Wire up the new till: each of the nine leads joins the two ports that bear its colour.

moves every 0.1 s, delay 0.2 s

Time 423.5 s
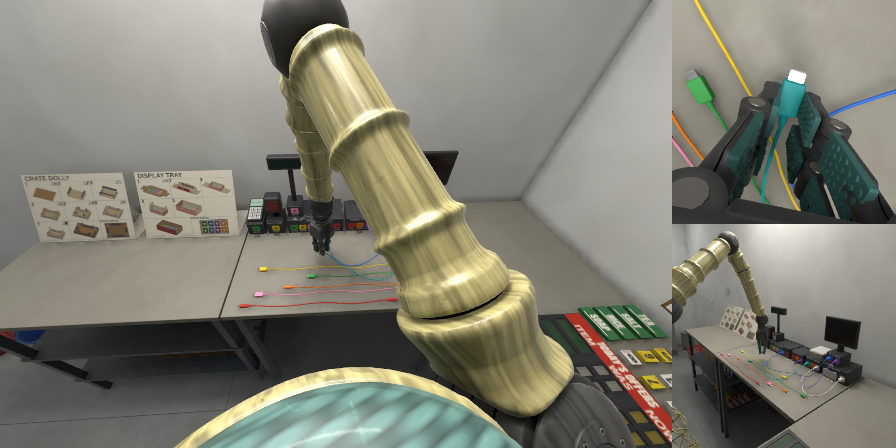C542 R486672409496600503567500574017e485508351 E473542

R495502534500531500500e472527498
R496504533501531500500e477528500
R496510528501528500500e488525506
R497514522501524500500e495523510
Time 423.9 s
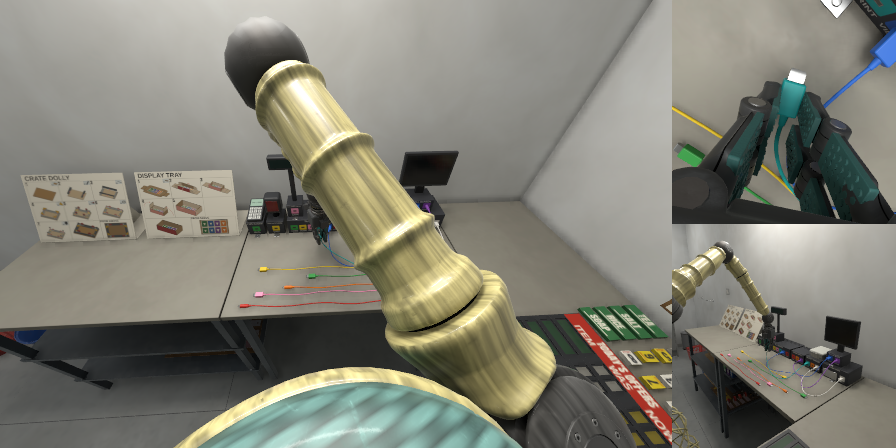C542 R484672422498600503591500541017e475517350 E473542

R499515516501516500500e497520510
R500514510500507500500
R500508505500502500500
hold
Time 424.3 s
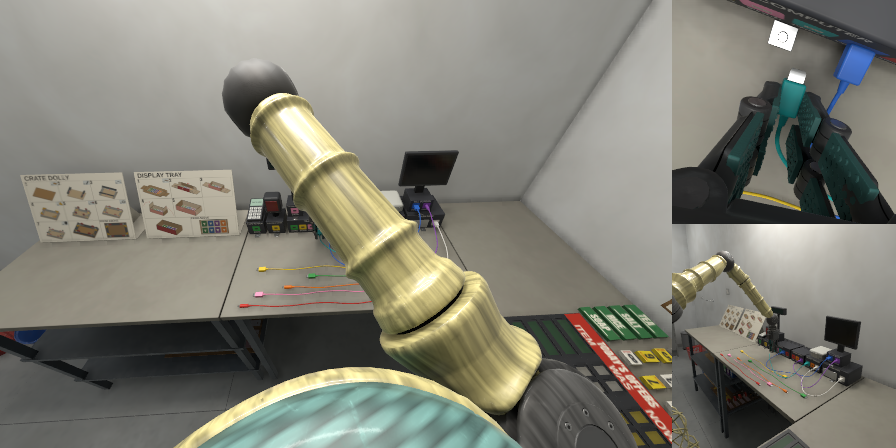C542 R483678432500600504600500507017e471528353 E473542

R500498500501500500500
hold
hold
R499500504
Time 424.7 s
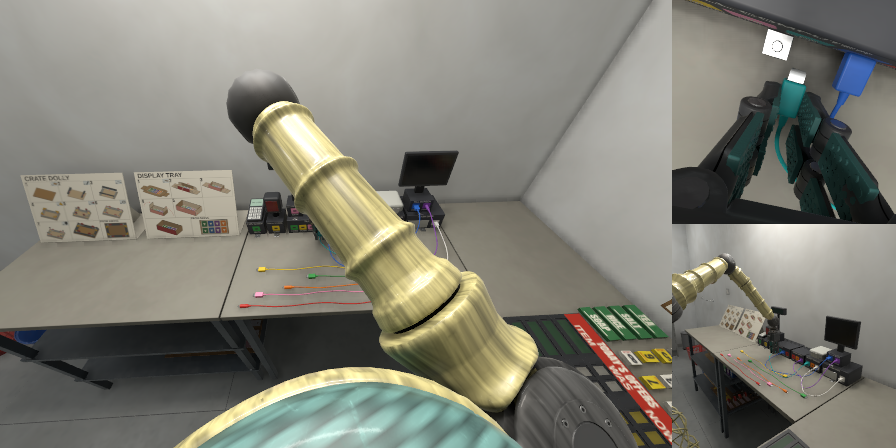C542 R483680434500600504600500505017e471530354 E473542

R499500509
R500500510
R500500509
R499500507
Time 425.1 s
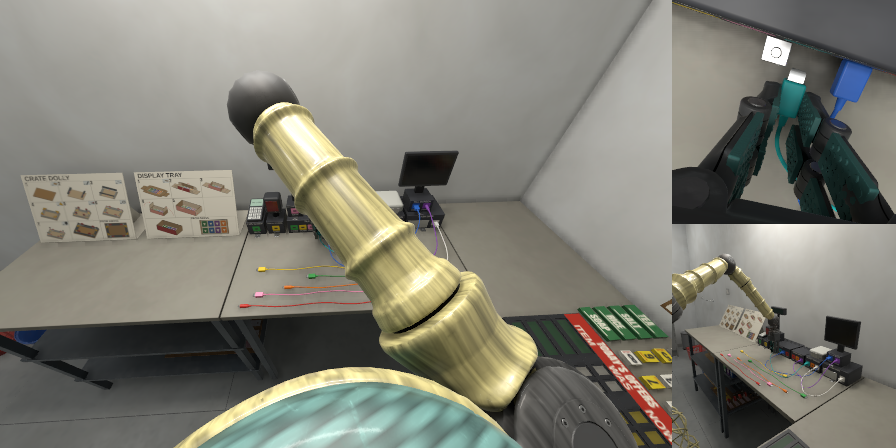C542 R483680436500600504600499505017e471531355 E473542

R499500506
R499500506
R500499506
R500500507
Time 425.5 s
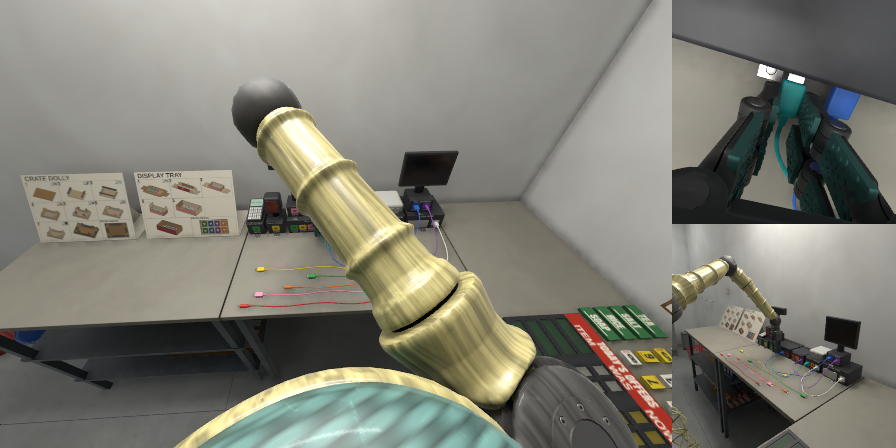C542 R483680439500600504600499505017e471533356 E473542

R500500509
R499500510
R500500510
hold
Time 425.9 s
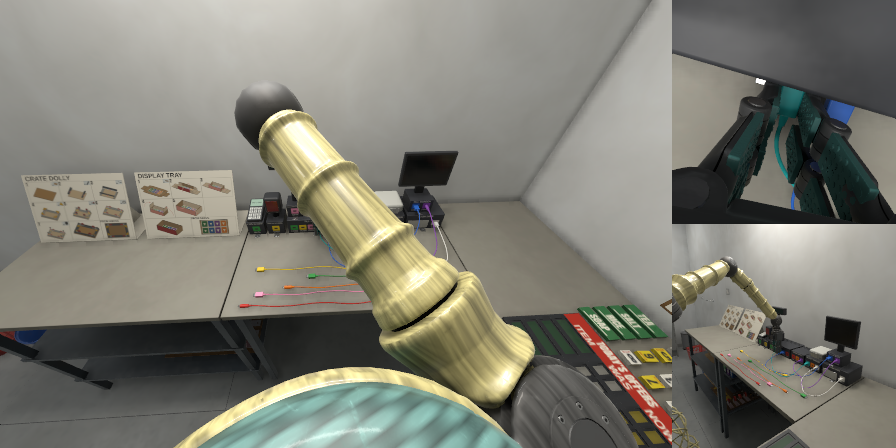C542 R482680442500600503600500505017e472535358 E473542

R500500507
R500500503
R500500498
R500500497
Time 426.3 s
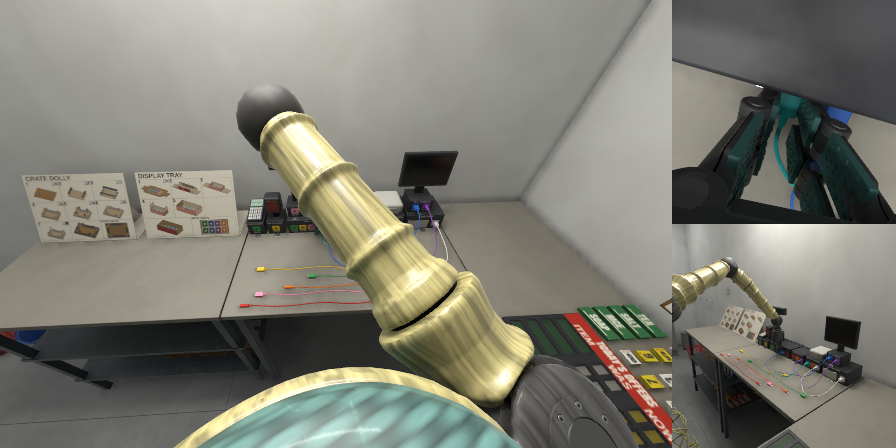C542 R482680442500600503600499505017e472535358 E473542

hold
hold
R500499497499500500510
hold
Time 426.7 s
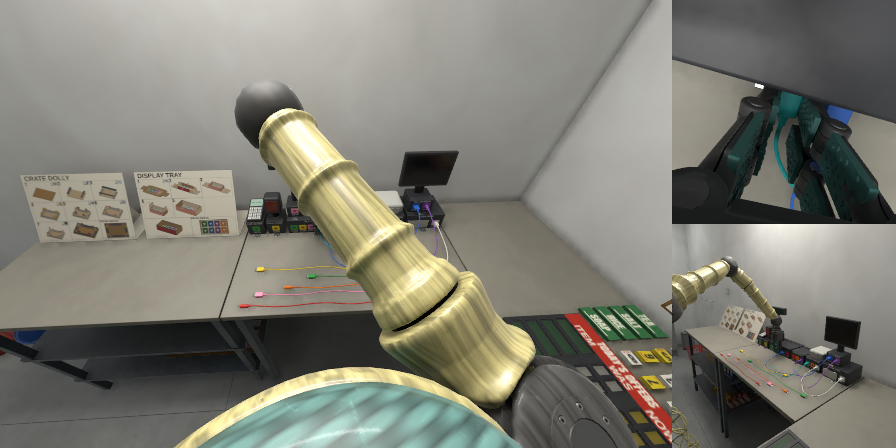C542 R482680441500600505600500505017e472534357 E473542

hold
hold
R501497497
R501491490
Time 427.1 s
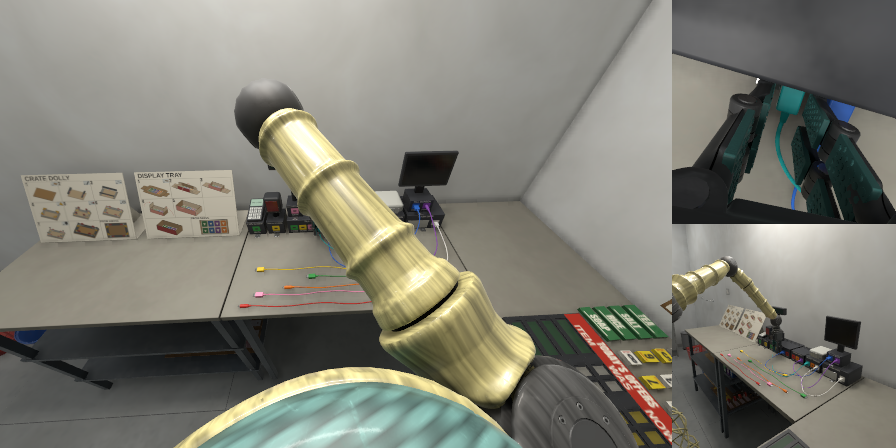C542 R482680441500600504600500505027e472534357 E473542

R497484481500498500500
R491479472500494500503e504468485
R481483469500486500509e505469485
R471491470500476500500
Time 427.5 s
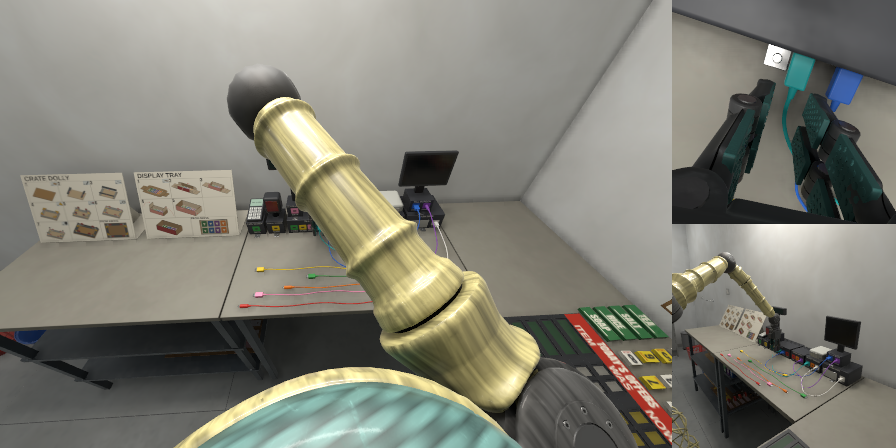C542 R482675435500600504600500508027e471528354 E473542

R464498471500470500506
R461500472500469500500
R462500472499469500507
R462500472499468500500
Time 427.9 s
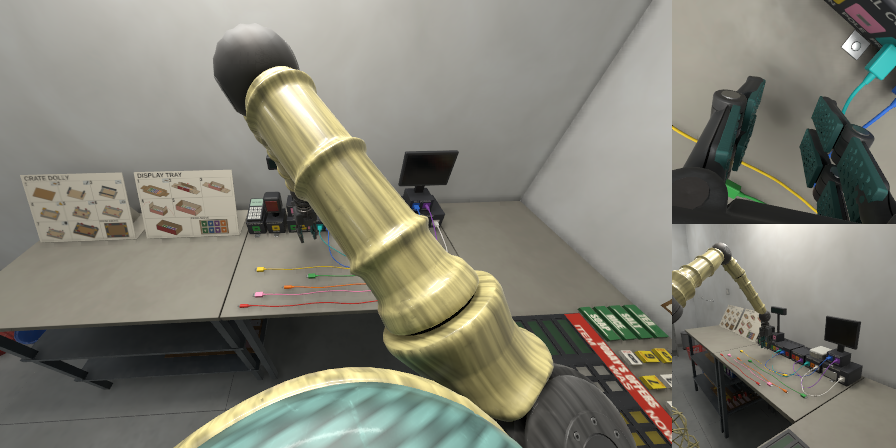C542 R466672420498600504587500549042e472516347 E473542

R462500472500469500506e494494490
R462501472500469500500e493496490
R462501472500469500504e494497493
R463502473499469500500e494499494
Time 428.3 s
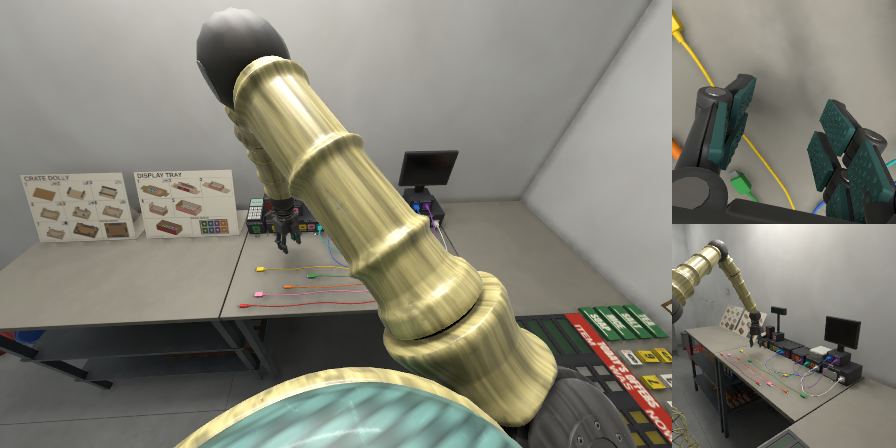C542 R450672407497600502554500584056e470513342 E473542

R465505474499470500500e494502496
R468508477500473501500e495504498
R475508482500479501500e496505500
R483507487500485500500
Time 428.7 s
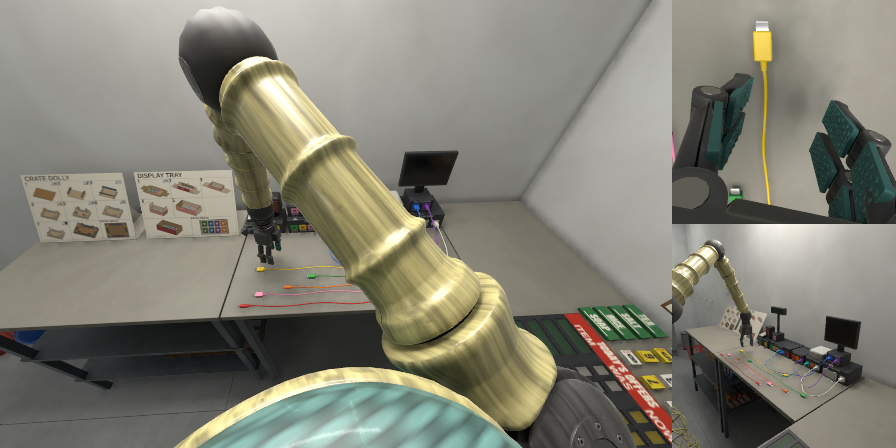C542 R436674397496600500517500599060e467514340 E473542

R491504493500491500500
R497502497
hold
R500500500
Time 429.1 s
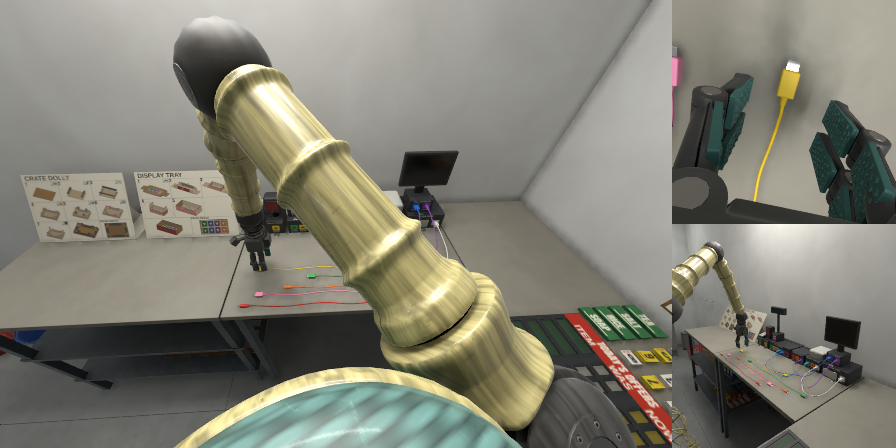C542 R429676393496600500496500600060e465515340 E473542

hold
R500504500500500500466
R500510500500499500500
R500517501500498500500
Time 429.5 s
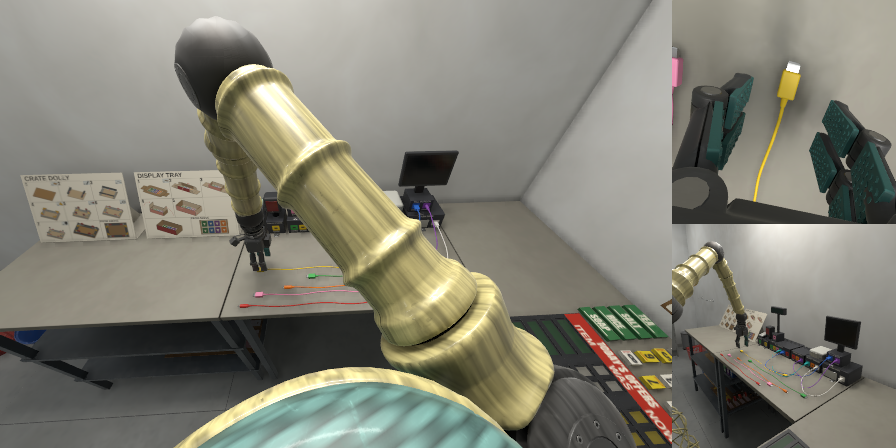C542 R429677393496600499496500600054e465516340 E473542

R499523501500498500500
R500523500
R500517500
R500509500
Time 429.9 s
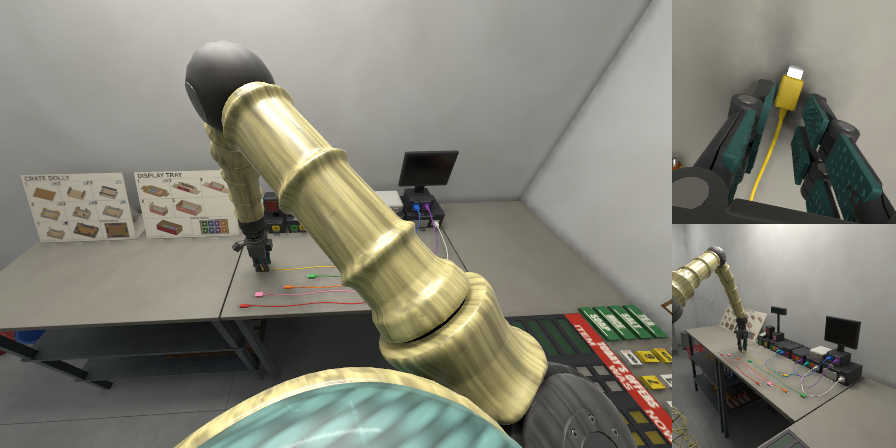C542 R429685393496600499494501600026e464521343 E473542

R500503499
hold
R500501500500499500474
hold
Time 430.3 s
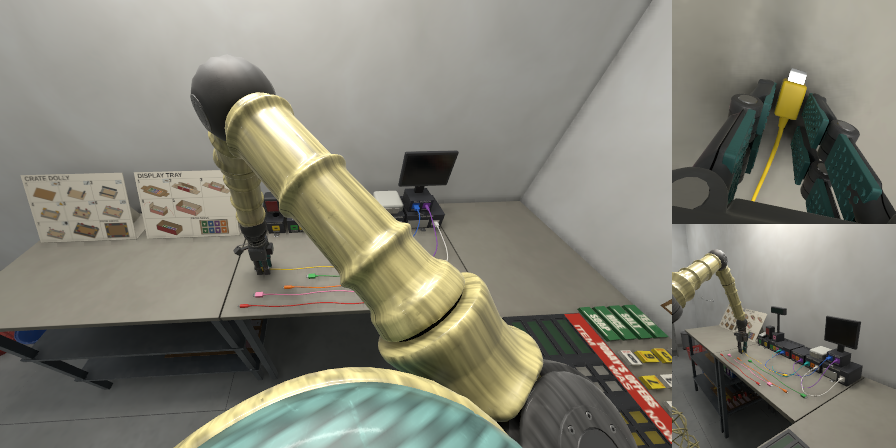C542 R429688393496600499494501600026e463525345 E473542

hold
hold
hold
hold
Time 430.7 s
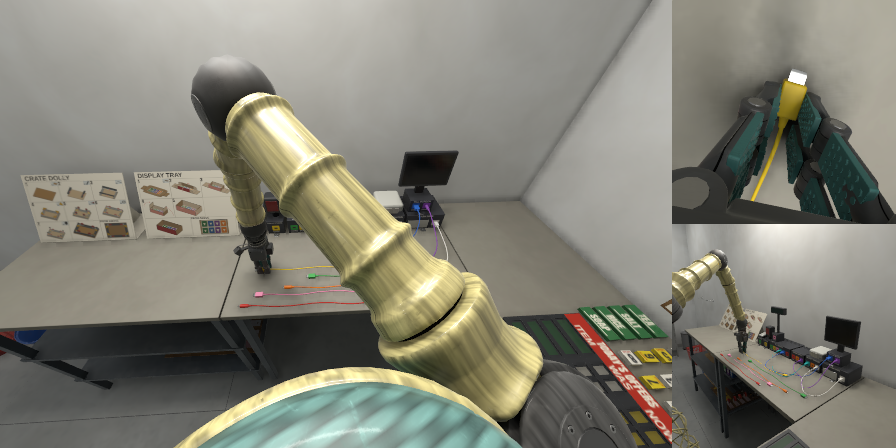C542 R429688393496600499493501600017e464525345 E473542

R500491500500501500500
R500481500500503500500
R499472500500506500500
R496470498500509500500e507478491
R483479497500511500500e503487493
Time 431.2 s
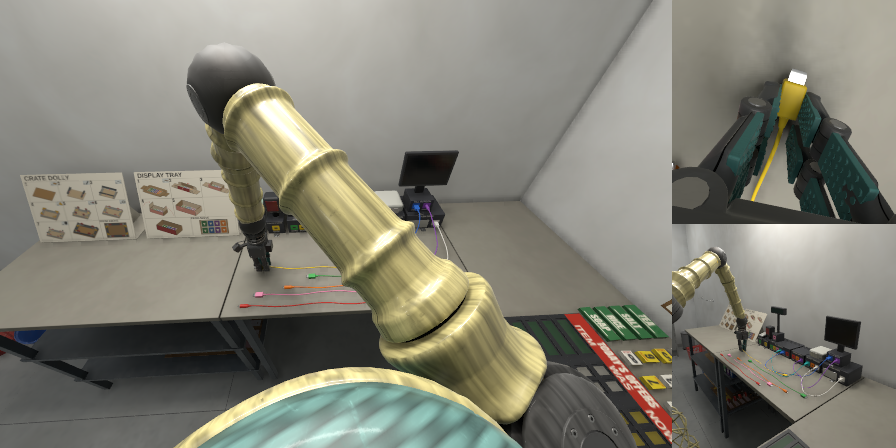C542 R429681393496600500498500600017e464519342 E473542

R469492495499512500500e493501494
R455499493499515500500e487510494
R445499491500517501500e485514495
R442499491500519501500e484518495
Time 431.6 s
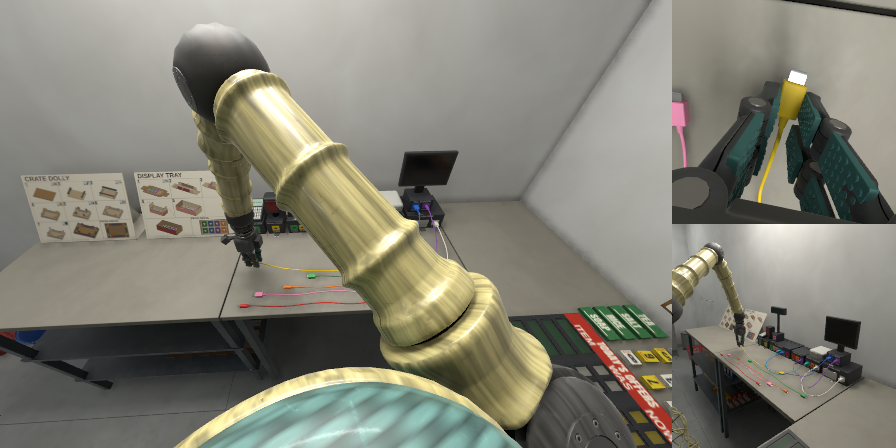C542 R419676391496600500514501599017e464517340 E473542

R440499490500519500500e485521498
R441500491500519500500e487523501
R444500492501519501500e489523502
R455499495501516501500e492522504
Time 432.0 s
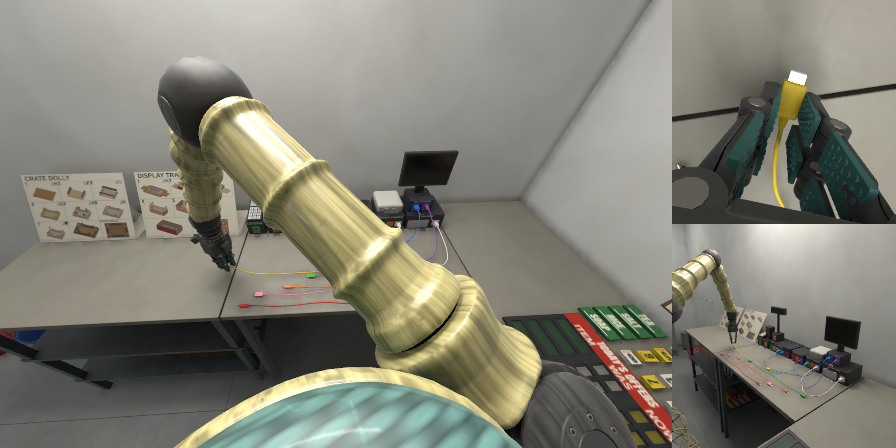C542 R393675387497600501541500591017e457525338 E473542

R468497500500512501500e497519508
R489496510500511501500e509510516
R512495520500511501500e520500523
R531494526499513501500e530493529
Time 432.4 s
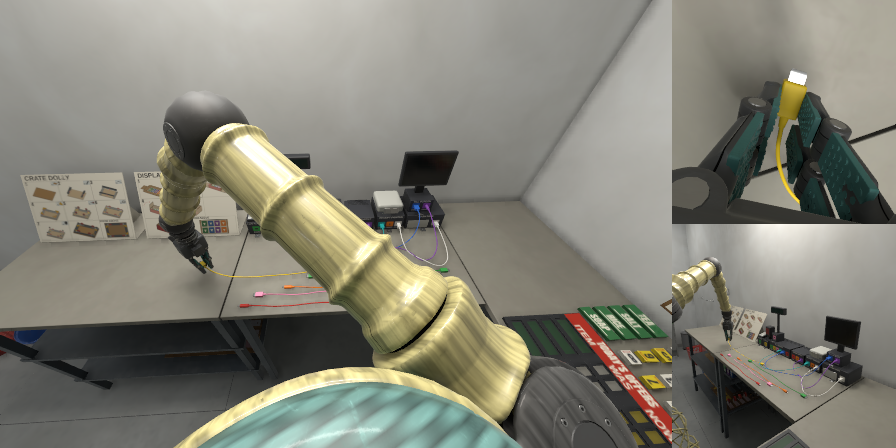C542 R376674388497600503562499578017e455535341 E473542

R542494529499516501500e531488525
R548496531500518500500e526486517
R550497532500519499500e523487513
R550498533500520499500e522488512
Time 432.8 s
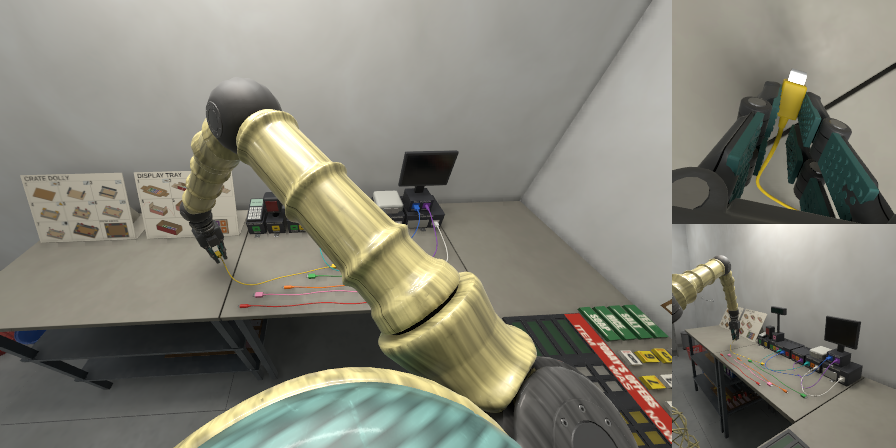C542 R393673400497600503579501561017e467530351 E473542

R551499534500520499500e521491512
R551500534500519499500e521493512
R549500533500519500500e521495512
R544500529500517500500e519496511
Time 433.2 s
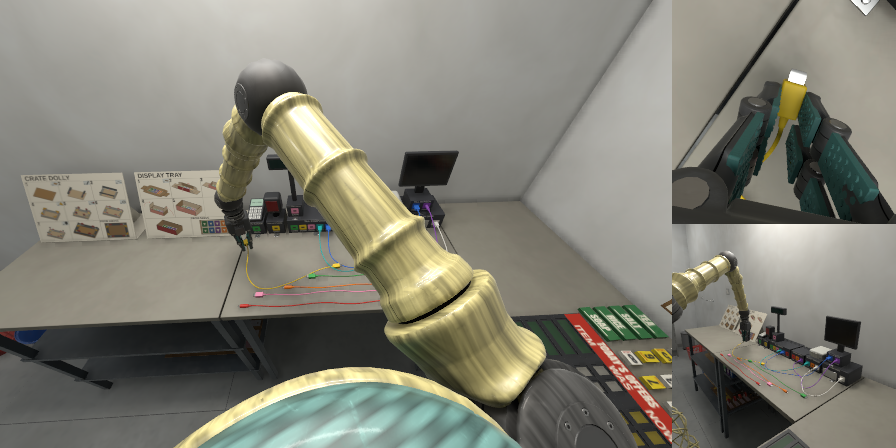C542 R415672415499600504594500535017e477526357 E473542

R537502525501515499500e515499510
R524509521501512499500e506508508
R511517517500510499500e498517507
R503520514500507500500
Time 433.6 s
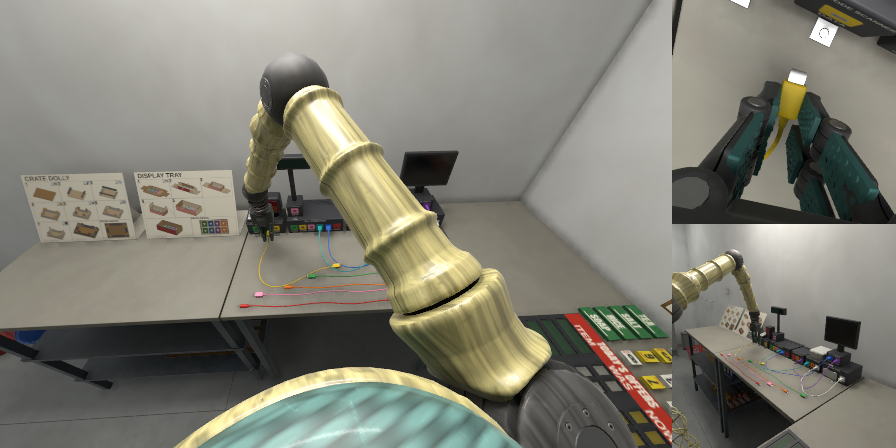C542 R431674426500600504599500512017e483527362 E473542

R499517511501504500500
R500509505
R500502501
hold
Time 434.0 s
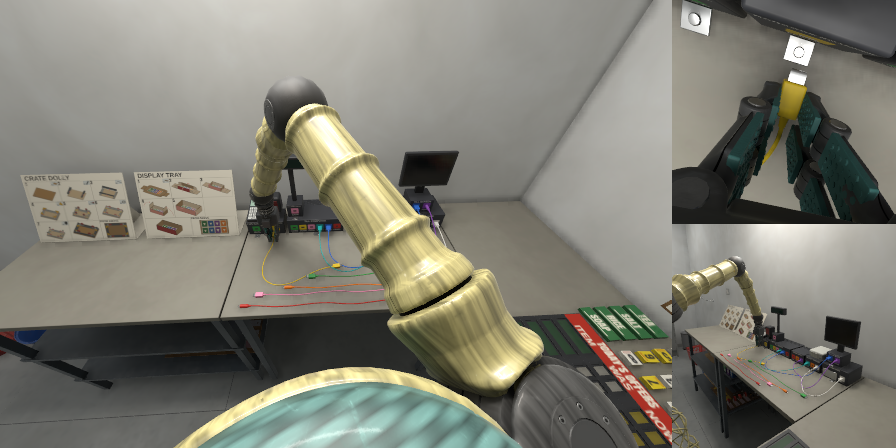C542 R432681431501600504600499505017e482534364 E473542

hold
R499500504
R499500508
R499500510
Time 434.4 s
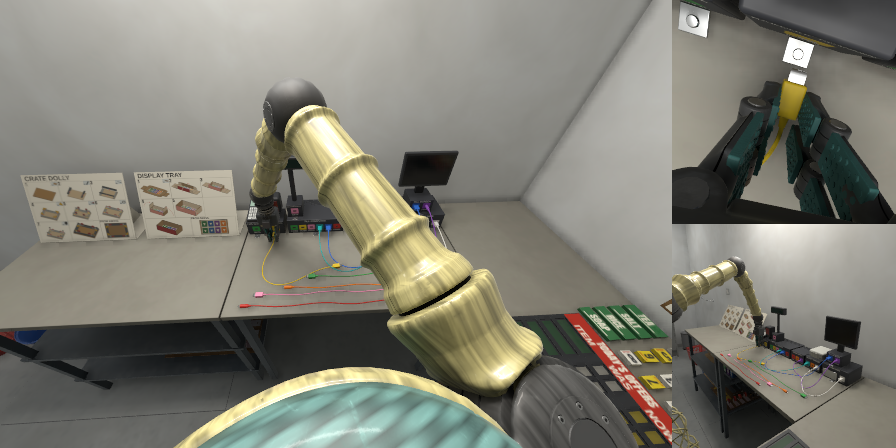C542 R432681431501600505600499505017e482534364 E473542

R499500509
R499500507
R499499506
R500499506
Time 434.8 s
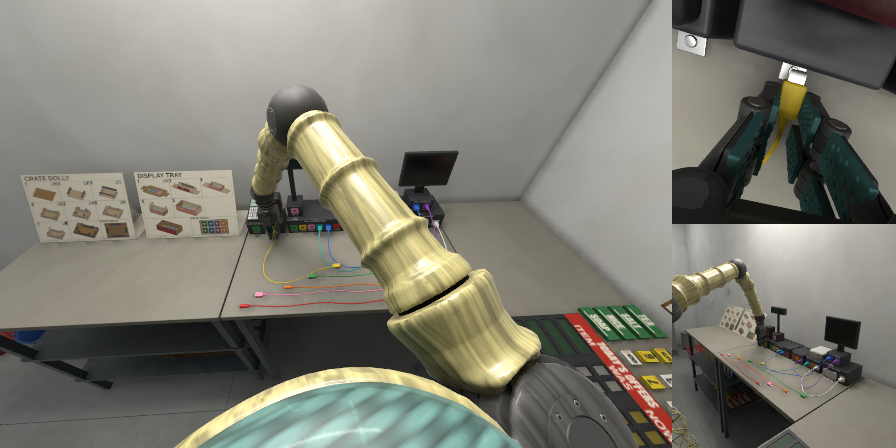C542 R431681435501600504600499505017e482537366 E473542

R500499506
R500500508
R500500510
R499500512
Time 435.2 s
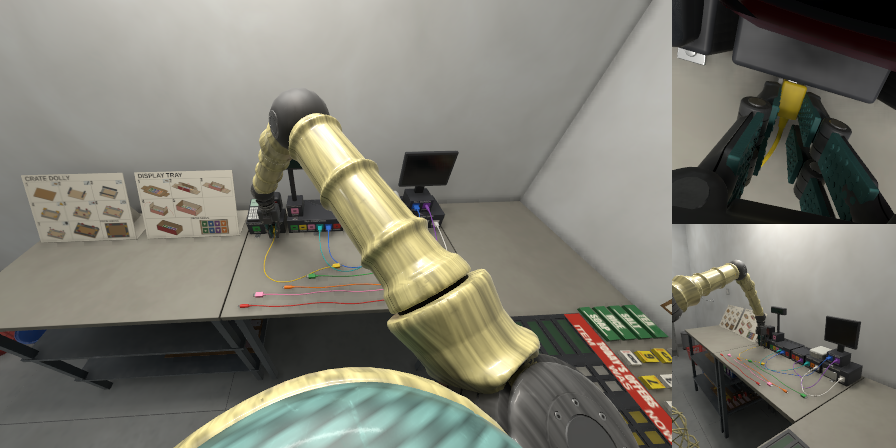C542 R431681438501600503600499505017e483539368 E473542

R499500513
hold
R500500508
R500500503
